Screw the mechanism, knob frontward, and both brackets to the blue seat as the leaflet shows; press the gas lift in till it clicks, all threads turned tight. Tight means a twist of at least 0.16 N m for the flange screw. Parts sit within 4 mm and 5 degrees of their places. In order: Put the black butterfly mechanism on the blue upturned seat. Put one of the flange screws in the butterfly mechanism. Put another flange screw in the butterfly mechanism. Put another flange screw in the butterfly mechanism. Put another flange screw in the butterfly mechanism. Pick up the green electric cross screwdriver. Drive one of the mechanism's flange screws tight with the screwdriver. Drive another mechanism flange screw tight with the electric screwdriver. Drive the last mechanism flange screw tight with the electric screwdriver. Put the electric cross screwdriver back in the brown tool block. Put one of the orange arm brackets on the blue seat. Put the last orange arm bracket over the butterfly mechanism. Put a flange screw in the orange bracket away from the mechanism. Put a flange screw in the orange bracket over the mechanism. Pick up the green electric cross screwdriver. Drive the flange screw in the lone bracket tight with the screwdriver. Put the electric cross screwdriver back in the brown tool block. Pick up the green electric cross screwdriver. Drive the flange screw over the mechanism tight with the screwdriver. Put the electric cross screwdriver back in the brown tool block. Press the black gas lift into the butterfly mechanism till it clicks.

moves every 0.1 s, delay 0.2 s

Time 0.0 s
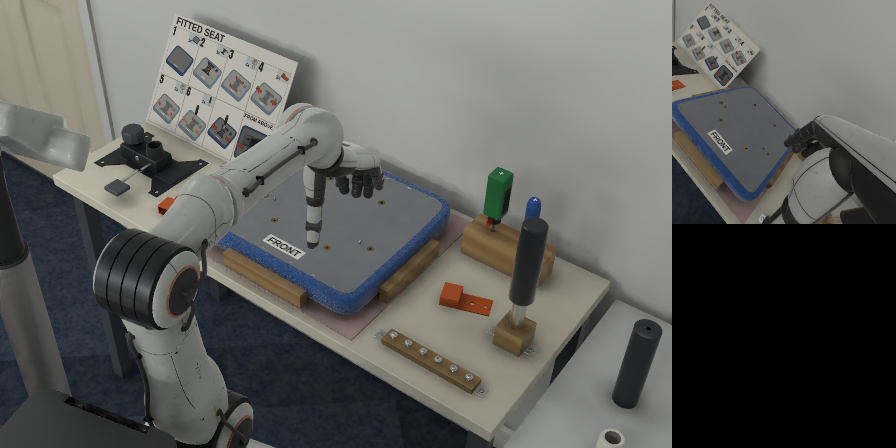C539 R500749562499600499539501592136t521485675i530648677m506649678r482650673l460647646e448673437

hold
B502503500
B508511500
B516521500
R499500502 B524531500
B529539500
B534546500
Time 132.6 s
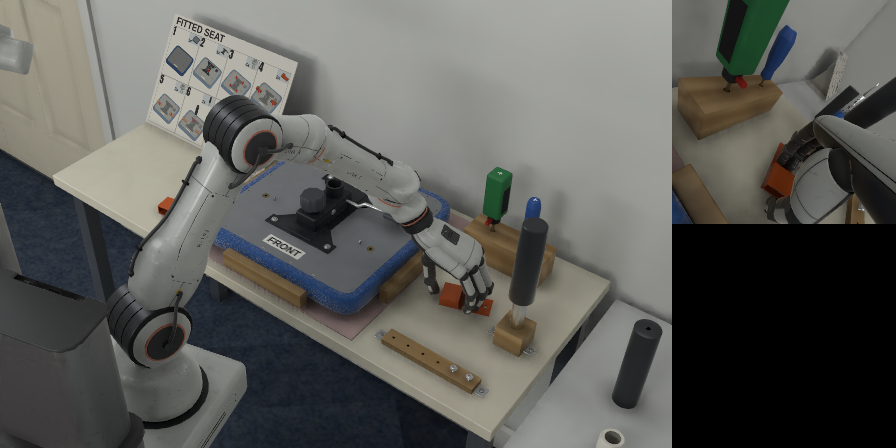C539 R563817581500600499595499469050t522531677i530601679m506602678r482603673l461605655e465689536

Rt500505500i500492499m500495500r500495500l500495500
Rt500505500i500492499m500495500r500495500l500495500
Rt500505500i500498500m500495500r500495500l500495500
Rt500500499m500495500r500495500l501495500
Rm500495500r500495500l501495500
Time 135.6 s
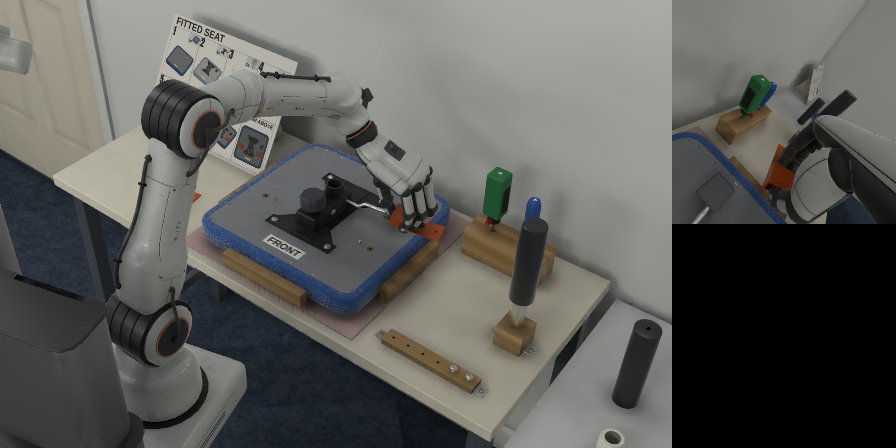C539 R530775604504600500590497458027t521543676i530590678m506591678r482584673l461587655e442678531

R455491531500503501500
R455497531500504501500
R454500532500504501500
R454500532500503500500
R455499532500503500500
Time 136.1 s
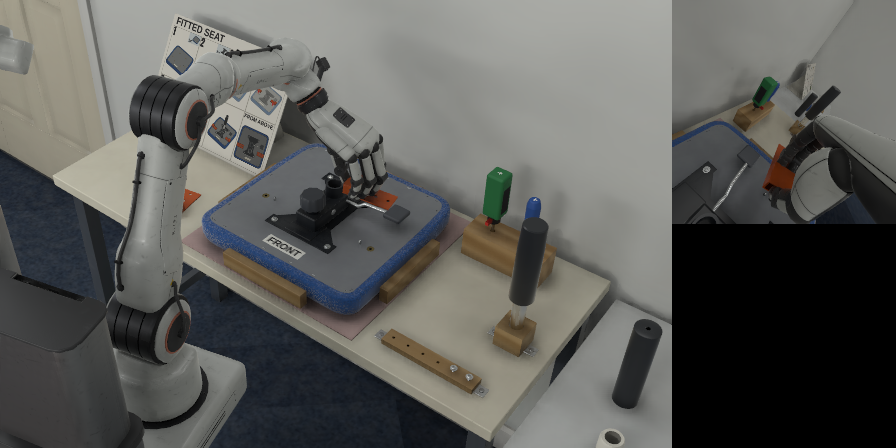C539 R505771621505600499587495451027t521543676i530590678m506591678r482584673l461587655e437679538

R454499532500503501500t503530490
R454500532500503501500
R454500532501503501500
R455500532501503500500
R454500532500503500500
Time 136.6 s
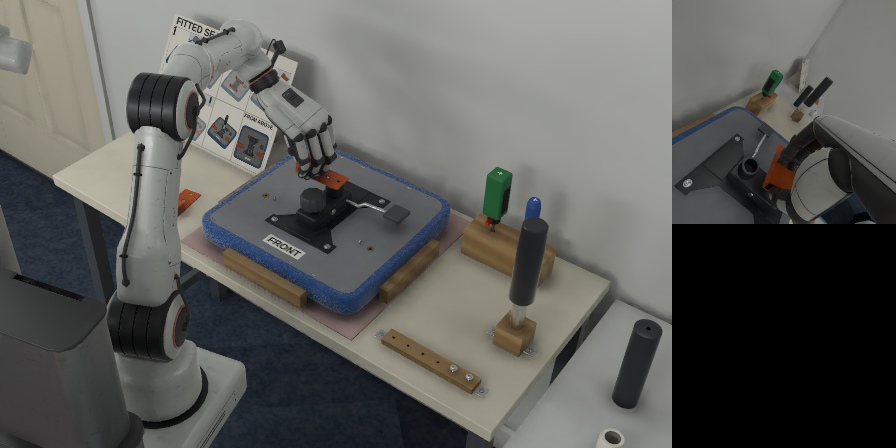C539 R482771636506600499584494447027t521543676i530590678m506591678r482584673l461587655e431685550

R455503532500503500500
R456507531501504500500
R461520528501504500500
R468533523501503501500
R480542515500503501500
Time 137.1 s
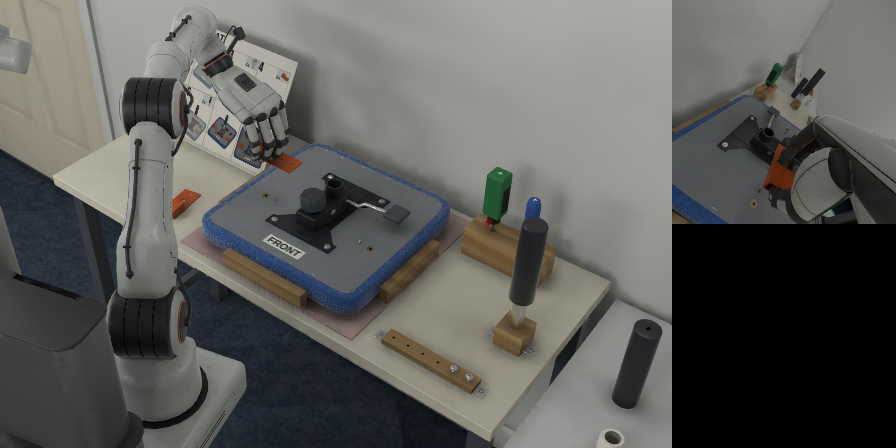C539 R456778654508600498580493440027t521543676i530590678m506591678r482584673l461587655e424697566

R488542508501503500500
R494535503
R498523501
R501510500
hold
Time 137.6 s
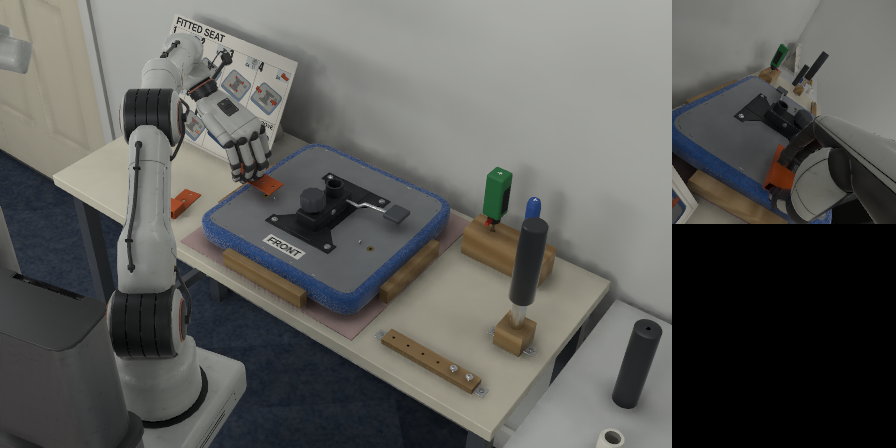C539 R451796657508600498578493437027t521543676i530590678m506591678r482584673l461587655e421706575

hold
hold
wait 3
R501499498
hold
hold
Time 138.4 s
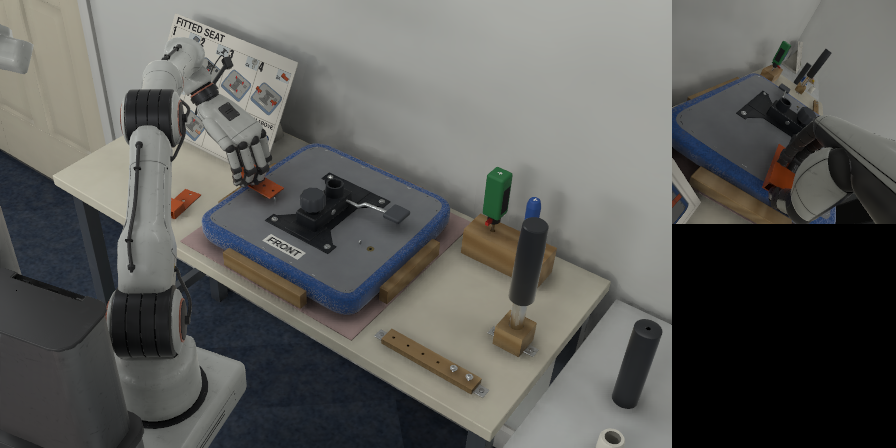C539 R451796657508600499578493437027t521543676i530590678m506591678r482584673l461587655e421706575

hold
R501501498498500499500
R501504496497499498500
R501506496497499498500
R501505496498499498500
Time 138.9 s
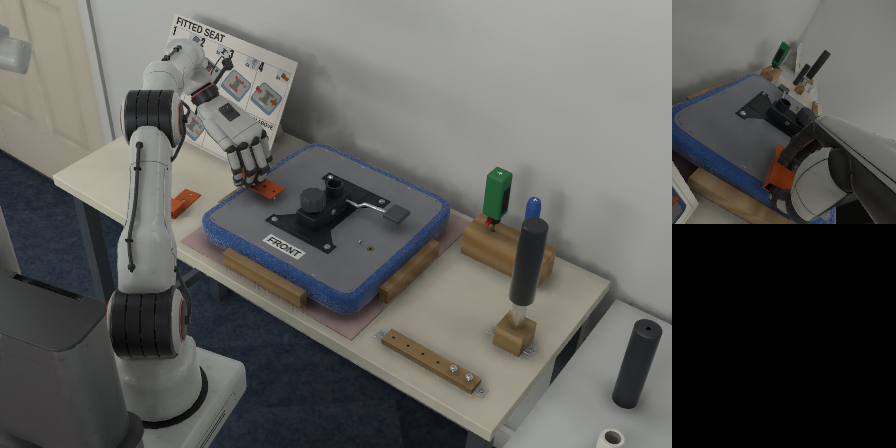C539 R452797656509600496578491438027t521543676i530590678m506591678r482584673l461587655e421707575

R501505497
R500505498
R500505499
R500505499t502530490i499477492
hold
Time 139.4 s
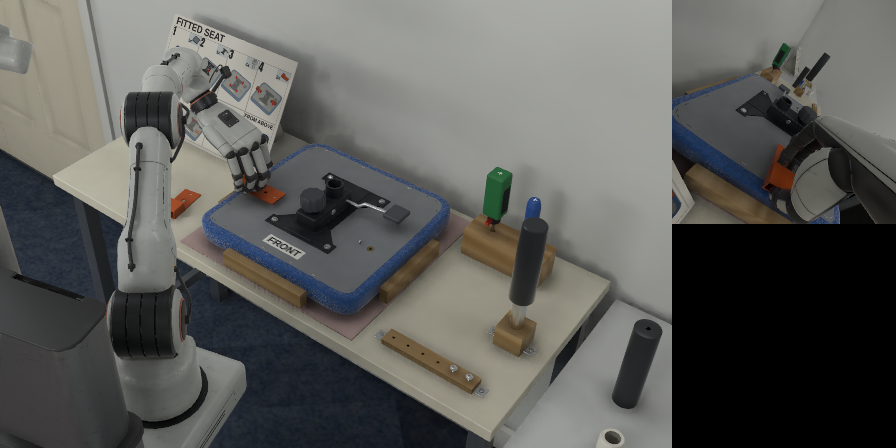C539 R452801656511599494578488439027t521543676i530590678m506591678r482584673l461587655e420709576

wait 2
R501499499t502522493i499482494m500492497
Rt500508498i500494498m500497499
Rt500499500i500501500m500501500
Rt500499500i500501500m500502500r500502500l500502500
Rt500499500i500501500m500502500r500503500l500503500
Rt500498500i500502500m500502500r500503500l500503500
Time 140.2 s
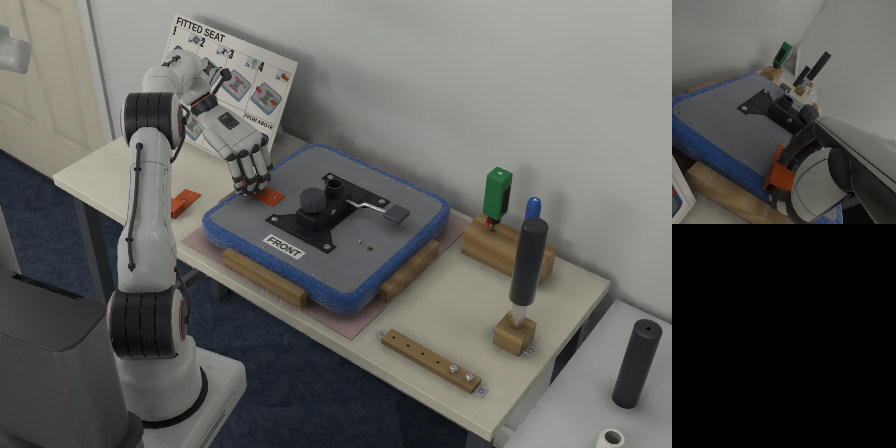C539 R452802656511599495578488439031t521540676i530593679m505593678r482585673l461588655e420709577

Rt501495500i500507500m500505500r500507500l500507500
Rt501488500i500512499m500512500r500512500l500517500
Rt501483500i500514499m500515500r500519500l499521500
Rt500488501i500510500r500518500l500516500
Rt500495500
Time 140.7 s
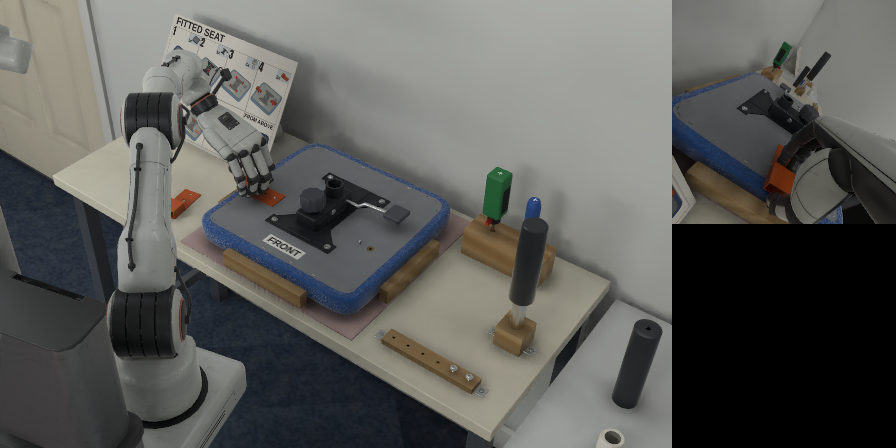C539 R452802656511599494578488439056t521528676i530605678m505605678r482600673l461606655e420709577

hold
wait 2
R501498498
R501489498
R498479498
R485475498502499500500
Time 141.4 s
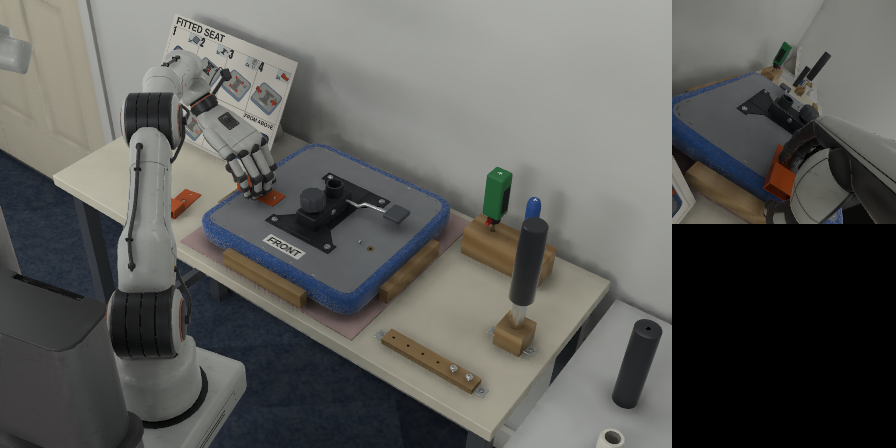C539 R452800655511599494578488439066t521523676i530610678m505610678r482611673l461613655e420709576

R470478497504497500500
R457484497505496500500
R451491496506496500500
R447498496506495500500
R447503495506495500500
